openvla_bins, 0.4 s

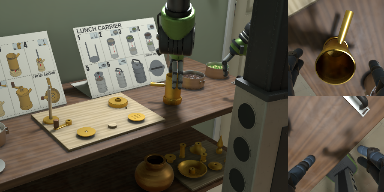R 393 -92 1742, -3 92 39, 99 8 -11, 79, tips 0 -49 146, 12 48 147, -12 48 146. L 120 -69 1674, -7 92 39, -11 -39 91, 126, tips 0 73 146, 12 -70 147, -12 -70 147. Base. Camera 700, 4 -92 -40

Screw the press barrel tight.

128 128 128 128 128 128 161 128 128 128 128 128 128 128 128 128 112 127 121 120 121 120 254 128 130 127 128 125 127 128 125 127 128 128 128
